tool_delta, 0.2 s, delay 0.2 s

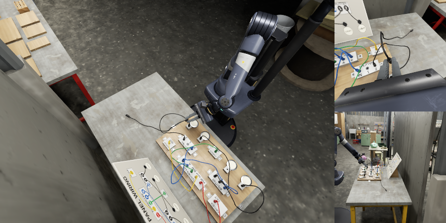R 141 835 432, -74 66 -12, -41 -31 86, 11. Base. Camera 1008, 2 87 50, 100 -3 0

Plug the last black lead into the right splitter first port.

R501409513534502508490 B500500500
